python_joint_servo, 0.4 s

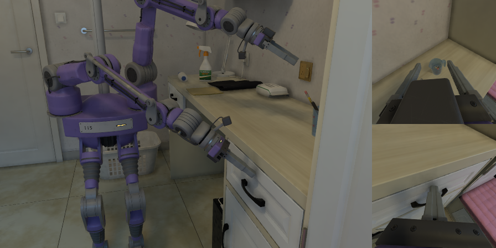R joints -36 73 105 29 36 137, 634 418 131, 41 71 -58, 86 -50 0, 0. L joints 37 10 100 -25 28 35, 483 621 436, 52 69 -51, 80 -60 0, 70. Torso joints 274. Camera 1371 41 554, -92 23 -32, 24 97 -1
right.servo_j([-0.621, 1.268, 1.834, 0.512, 0.627, 2.386])
right.gripper.move(0.000)
left.servo_j([0.638, 0.180, 1.752, -0.436, 0.496, 0.619])
left.gripper.move(0.070)
torso.move(0.274)

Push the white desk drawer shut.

right.servo_j([-0.584, 1.084, 1.975, 0.564, 0.642, 2.325])
right.gripper.move(0.040)
